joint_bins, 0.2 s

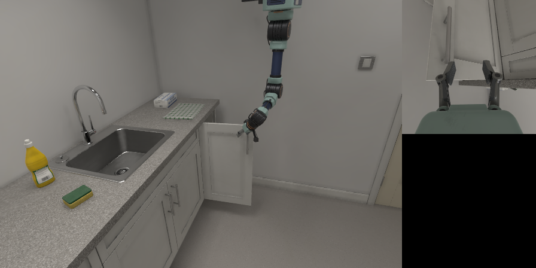R joints -94 -3 85 -36 -107 122, 113 234 845, 58 -35 -73, 52 86 0, 59. Torso joints 484. Base. Camera -485 1472 1531, 54 -71 -44, -81 -58 -7

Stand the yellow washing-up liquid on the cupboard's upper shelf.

140 130 145 114 137 85 245 128 128 128 128
